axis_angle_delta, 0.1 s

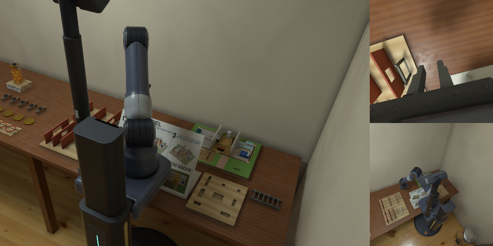R 449 257 132, 6 -1 -100, 1 -100 1, 26. Base. Camera -732 -497 1062, 76 30 -57, 42 -90 8

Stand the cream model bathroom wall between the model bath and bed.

position: -3.9 3.9 0.0; rotation: 0.49 0.87 -0.01 0.9
base: 0.0 0.0 0.0
